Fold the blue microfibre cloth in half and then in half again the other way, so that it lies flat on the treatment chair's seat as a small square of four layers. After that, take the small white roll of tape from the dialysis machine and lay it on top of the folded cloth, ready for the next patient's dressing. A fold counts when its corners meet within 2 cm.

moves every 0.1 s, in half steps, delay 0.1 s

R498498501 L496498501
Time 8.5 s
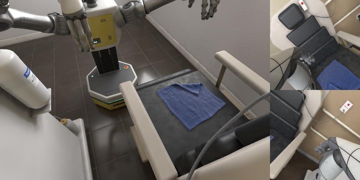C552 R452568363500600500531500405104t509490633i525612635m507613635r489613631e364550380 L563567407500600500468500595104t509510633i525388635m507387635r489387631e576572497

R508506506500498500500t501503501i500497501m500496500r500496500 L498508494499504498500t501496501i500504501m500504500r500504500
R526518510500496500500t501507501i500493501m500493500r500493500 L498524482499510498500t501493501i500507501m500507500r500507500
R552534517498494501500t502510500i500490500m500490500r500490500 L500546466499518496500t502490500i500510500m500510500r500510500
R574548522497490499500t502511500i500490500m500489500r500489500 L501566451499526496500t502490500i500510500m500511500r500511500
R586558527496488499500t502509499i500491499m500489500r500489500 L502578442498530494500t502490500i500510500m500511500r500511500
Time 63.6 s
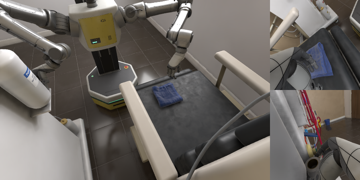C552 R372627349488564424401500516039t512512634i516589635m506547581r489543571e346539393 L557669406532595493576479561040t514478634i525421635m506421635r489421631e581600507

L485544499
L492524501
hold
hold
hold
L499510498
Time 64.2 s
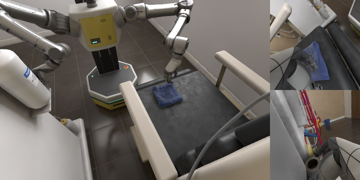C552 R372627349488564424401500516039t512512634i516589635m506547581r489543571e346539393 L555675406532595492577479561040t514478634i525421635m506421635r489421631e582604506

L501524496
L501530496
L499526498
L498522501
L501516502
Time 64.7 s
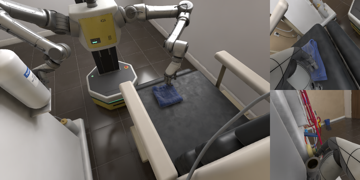C552 R372627349488564424401500516039t512512634i516589635m506547581r489543571e346539393 L555682405531595492577479561040t514478634i525421635m506421635r489421631e582609505

L502508506
L505502509
L506498513
L506498513
L506498513
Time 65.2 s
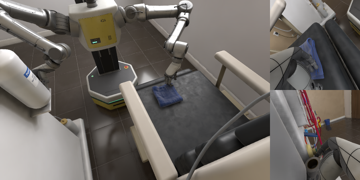C552 R372627349488564424401500516039t512512634i516589635m506547581r489543571e346539393 L557683407532595492577479561040t514478634i525421635m506421635r489421631e582608507

L506496511
L502480508
L501464502
L498458501
L498462501
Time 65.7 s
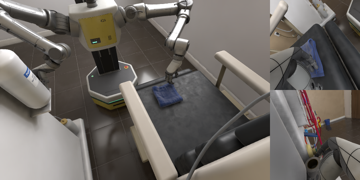C552 R372627349488564424401500516039t512512634i516589635m506547581r489543571e346539393 L558678408532595492577479561040t514478634i525421635m506421635r489421631e581603508

L498474501
hold
hold
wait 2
L496508495
L492518488
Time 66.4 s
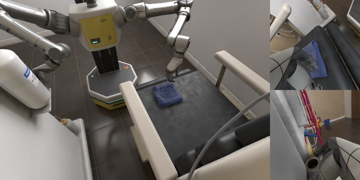C552 R372627349488564424401500516039t512512634i516589635m506547581r489543571e346539393 L558675408532595492577479561040t514478634i525421635m506421635r489421631e581602508

L489524485
L489524487e502524480
L494524494
L497520499
L498518501
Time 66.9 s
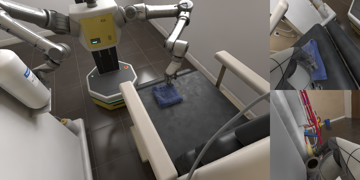C552 R372627349488564424401500516039t512512634i516589635m506547581r489543571e346539393 L556682405532595493577479561040t514478634i525421635m506421635r489421631e582608505

L501514502
L502508506
L505502509
L506500513
L507500515
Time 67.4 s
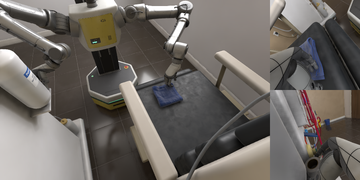C552 R372627349488564424401500516039t512512634i516589635m506547581r489543571e346539393 L557684406531595492577480561040t514478634i525421635m506421635r489421631e582608506

L506500513
L506498511m500501501
hold
hold
Li501501500
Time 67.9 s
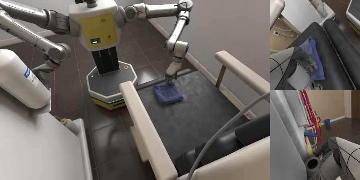C552 R372627349488564424401500516039t512512634i516589635m506547581r489543571e346539393 L558684409531595492577480561040t514478634i525422635m506422636r489421631e582606508

hold
L501498502
L501484502i500500501
L498468501
L495462497498494501500m500500499
L492466496497486503500
L491478492496478508500i500500499
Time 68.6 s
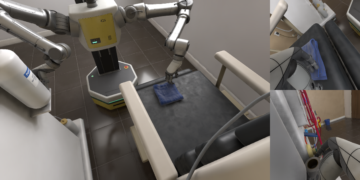C552 R372627349488564424401500516039t512512634i516589635m506547581r489543571e346539393 L558679408531595493575480563040t514478634i525422636m506422635r489421631e581603509

L488490489495470510500
L486500490494466513500
L484500490494466513500
L484500490493466511500
L486498490493466511500
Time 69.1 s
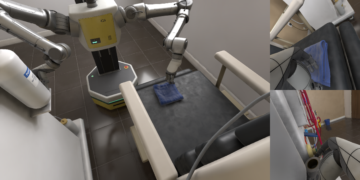C552 R372627349488564424401500516039t512512634i516589635m506547581r489543571e346539393 L554677406523597496554491584040t514478634i525422635m506422635r489421631e581606510

L486500490491466511500
L486500490491466511500
L486500490493466511500
L486500490493466511500
L486500490493468511500
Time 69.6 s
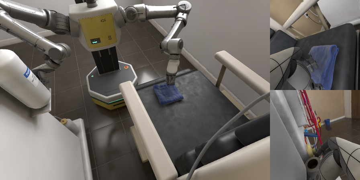C552 R372627349488564424401500516039t512512634i516589635m506547581r489543571e346539393 L551678403515599496528500596040t514478634i525422635m506422635r489421631e581614511

L485500492494466513500
L486498490494466513500
L484500490493466511500
L484500490495468510500
L487500494495470510500
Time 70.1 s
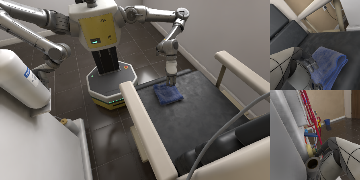C552 R372627349488564424401500516039t512512634i516589635m506547581r489543571e346539393 L547678400505600493498507600040t514478634i525422635m506422635r489421631e580626510

L492498494496478506500
L492498496497484503500
L495500497499492503500
hold
hold
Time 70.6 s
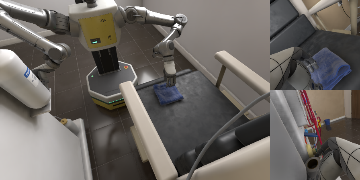C552 R372627349488564424401500516039t512512634i516589635m506547581r489543571e346539393 L546678398502600491482509598040t514478634i525422635m506422635r489421631e578631509

L499498503
L499500503
L502510506
L503520510
L502524508
L501522504
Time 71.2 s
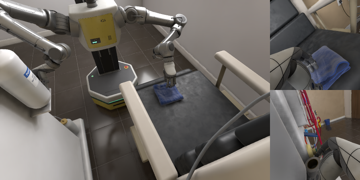C552 R372627349488564424401500516039t512512634i516589635m506547581r489543571e346539393 L546682400502600491482509598040t514478634i525422635m506422635r489421631e578633511

L501522502
L500518500e497510499
hold
hold
Lm500499501
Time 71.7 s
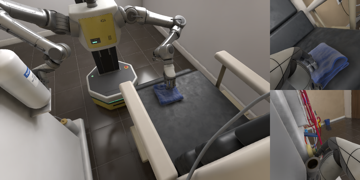C552 R372627349488564424401500516039t512512634i516589635m506547581r489543571e346539393 L546686400502600491482509598039t514477634i525422635m506422635r489421631e577635511

hold
Lt500498500i500501500m500501500r500502500
L499500498t501495500i500504500m500505500r500505500
L501500496r500505500
L500498494t501495500i500504500m500505500r500505500
L500498494t501496500i500504500m500505500r500505500
L501500496t501496500i500504500m500505500r500505500
L501500496t501496500i500504500m500505500r500505500
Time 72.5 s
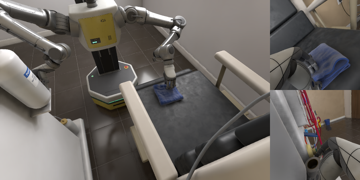C552 R372627349488564424401500516039t512512634i516589635m506547581r489543571e346539393 L547686398502600491482509598027t515471634i525428635m506429635r489428632e577636509

L500498494t501496500i500504500m500505500r500505500
L500498494t501496500i500504500m500505500r500506500
L500498494t501496500i500504500m500505500r500506500
L500498494t501496500i500504500m500505500r500506500
L501498496t501496500i500504500m500505500r500506500
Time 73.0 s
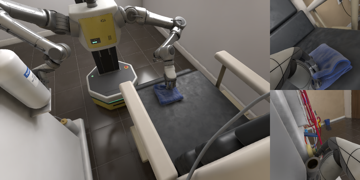C552 R372627349488564424401500516039t512512634i516589635m506547581r489543571e346539393 L547686396502600491482509598015t516466634i525434635m506436635r489437632e577636508

L501500496t501496500i500504500m500505500r500506500
L500500494t501495500i500504501m500505500r500506500
L500500494t501495500i500504501m500506500r500506499
Lt501493499i500505500m500506499r500506499
Lt501497499i500507499m500507499
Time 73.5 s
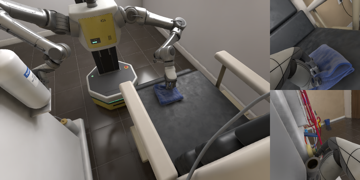C552 R372627349488564424401500516039t512512634i516589635m506547581r489543571e346539393 L547686395502600491482509598007t516464635i525440636m507442636r489445632e577637506

Li500507499m500505499
Lm500502499
Lt502488497i498504498m499504498
Lt503476492i497509495m499508496
L498498501t504465486i496515492m499511494
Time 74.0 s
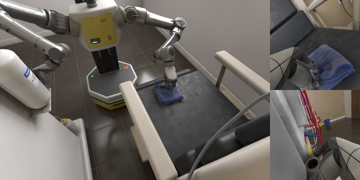C552 R372627349488564424401500516039t512512634i516589635m506547581r489543571e346539393 L547686395502600491482510598005t516465635i525445636m507443636r489448631e577637506

L500488500t505463484i496518491m499512493
L500476500t504465484i495517492
L501468502t504465485
L504466505t504466485
L506468506t504466484i498519491
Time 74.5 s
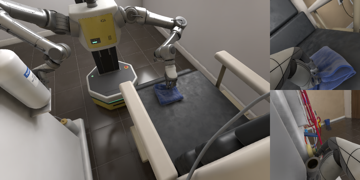C552 R372627349488564424401500516039t512512634i516589635m506547581r489543571e346539393 L548681395502600491482510598001t517461635i523444636m506443636r489448631e578633506

L504474507t504466484i498520491m500513494
L502482506t504466484
Lt504466485
Lt504466484
Lt504466484
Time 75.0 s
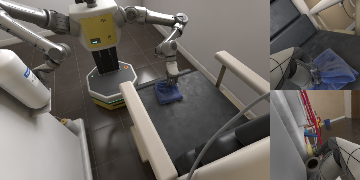C552 R372627349488564424401500516039t512512634i516589635m506547581r489543571e346539393 L549677396502600491482509598001t517460635i524444636m507443637r489448631e579629507

Lt504466484m499514493
Lt504466484
L499506503t504466484i496520491
L498518507t504466484
L499528509t504466484
L499528509t504465484
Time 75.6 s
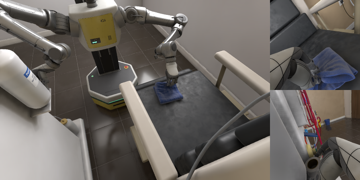C552 R372627349488564424401500516039t512512634i516589635m506547581r489543571e346539393 L549680397502600491482509598000t517460635i525445636m509443637r489448631e578632508

L497520505t504465484i495520491
L497510503t504465484
Lt504465484
Lt504465484
Lt504465484
Lt504469487i495516493m496511494r500498501
Lt501488494i498500498m497499497r500487502
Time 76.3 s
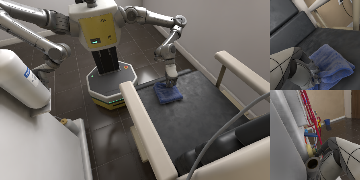C552 R372627349488564424401500516039t512512634i516589635m506547581r489543571e346539393 L548683397502600491482509598000t517460635i527445636m509443637r489448631e578634509

Lt498510500i499485501m499483500r500477501
Lt497518500i499481500m499481499r500476500
Lt497521500i499482499m499482498
Lt498512500i499486499m499491499r500493499
Lt500503500i499493500
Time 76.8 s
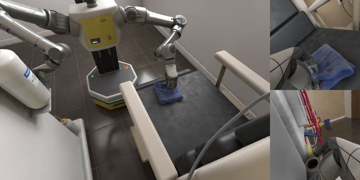C552 R372627349488564424401500516039t512512634i516589635m506547581r489543571e346539393 L548683397502600491482509598037t514477634i525426635m506422635r489422632e578634509

Li500498500m500500501
Lm500501500
Lt500499500
L498496507
L495494516
L493492525
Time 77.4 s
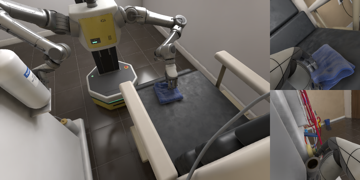C552 R372627349488564424401500516039t512512634i516589635m506547581r489543571e346539393 L548683398502600491482509598040t514477634i525422635m506421635r489421631e578633510

L493494532
L493496536
L494496540
L492494540
L493490542
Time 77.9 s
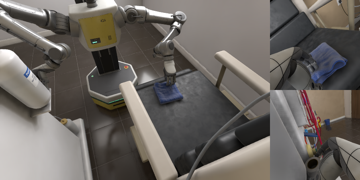C552 R372627349488564424401500516039t512512634i516589635m506547581r489543571e346539393 L547682407502600490482510598040t514477634i525422635m506421635r489421631e578628519

L497476528e505454522
L507456508e508446506
L519446481e510454486
L531452459e510470467
L536462448
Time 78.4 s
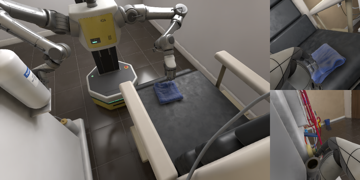C552 R372627349488564424401500516039t512512634i516589635m506547581r489543571e346540393 L550673407502600491482509598040t514477634i525422635m506421635r489421631e579617519

L532470456
L520480470
hold
hold
L499498503
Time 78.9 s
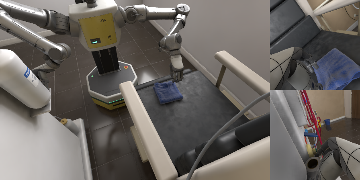C552 R372627349488564424401500516039t512512634i516589635m506547581r489543571e346539393 L555668400501600491482509598040t514477634i525422635m506421635r489421631e580616514

hold
L492504502
L483516506
L473528509
L468534510
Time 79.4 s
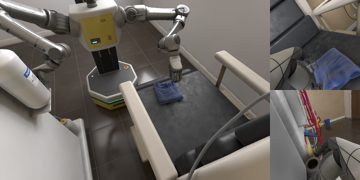C552 R372627349488564424401500516039t512512634i516589635m506547581r489543571e346539393 L552672401501600491482509598040t514477634i525422635m506421635r489421631e580620514

L469536508
L477536505
L487534504
L492530502
L496526501
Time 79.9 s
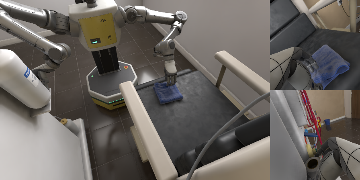C552 R372627349488564424401500516039t512512634i516589635m506547581r489543571e346539393 L547682402502600491482509598040t514477634i525422635m506421635r489421631e578630513

L499524503
L499516503
hold
L500500500
hold
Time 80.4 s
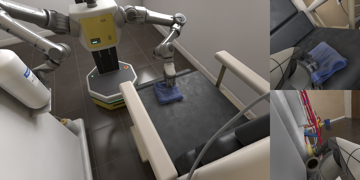C552 R372627349488564424401500516039t512512634i516589635m506547581r489543571e346539393 L547685403502600491482509598040t514477634i525422635m506422635r489421631e577633514

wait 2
L499498498t500498500i500501500m500502500r500502500
L499498496t501495500i500505500m500505500r500505500
L500498494t501495500m500505500r500505500
L500498494t501495500i500504500m500505500r500505500
L500498494t501496500i500505500m500505500r500505500
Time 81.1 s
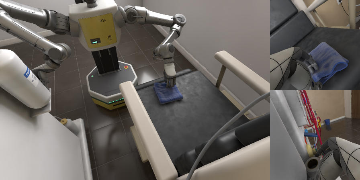C552 R372627349488564424401500516039t512512634i516589635m506547581r489543571e346539393 L547685401502600491482509598028t515472634i525427635m506428635r489427631e578633512

L501498496t501496500m500505500r500505500
L501498496t501496500i500504500m500505500r500505500
L500498494t501496500i500505500m500505500r500505500
L500498494t501496500m500505500r500505500
L500498494t501496500i500505500m500505500r500505500
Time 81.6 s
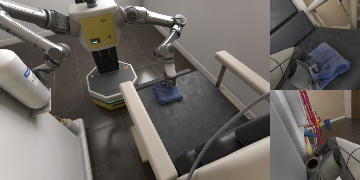C552 R372627349488564424401500516039t512512634i516589635m506547581r489543571e346539393 L548685399502600491482509598015t516466634i525434635m506435636r489435631e577634511

L500498494t501496500i500505500m500505500r500505500
L500498494t501496500i500505500m500506500r500505500
L501498496t501495500i500505500m500506500r500505500
L499498496t501495500i500505500m500506500r500505500
Lt501494500i500505500m500507499r500505500
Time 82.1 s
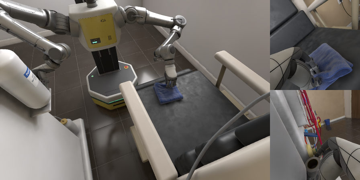C552 R372627349488564424401500516039t512512634i516589635m506547581r489543571e346539393 L548685398502600491482509598007t516463635i525440636m507441637r489442632e577635509

L499496498t501496500i499506500m500508499r500506500
L499490498504500501500t501497499i499507499m500508498r500505500
L501480496509500501500t501494498m500504498
L501474496513500502500t503479494i498509496m499507496
L500472494516500503500t504467488i497514493m499510494
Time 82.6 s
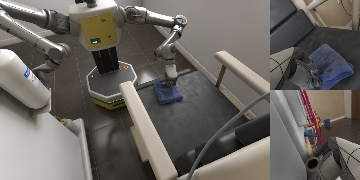C552 R372627349488564424401500516039t512512634i516589635m506547581r489543571e346539393 L548681397500600498482502598004t516464636i525445636m507444637r489448632e579631506

L502476493520500502500t505459483i495518491m499513493
L503480491520500504500t505461483
L503482491520500504500t505462483
L501482491522500503500t505463483
L501482491522500503500t505463483
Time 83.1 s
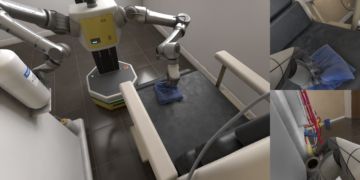C552 R372627349488564424401500516039t512512634i516589635m506547581r489543571e346539393 L549677395497599514482485597001t517461635i528445635m509443637r489448632e580625495

L501482491520500504500t505463483
L502484493518500503500t505463483m496514493
L502486493515500501500t505462483
L499492496509500501500t505462483
Lt505463483
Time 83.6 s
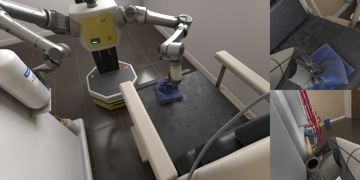C552 R372627349488564424401500516039t512512634i516589635m506547581r489543571e346539393 L549674394495596529483471594000t517461635i528445635m505444637r489448632e580623487

L499498503t505463483
Lt505463483
Lt505463483
L495498497499496504500t505463483
L492498496501492510500t505463483
L489498493502490514500t505463483
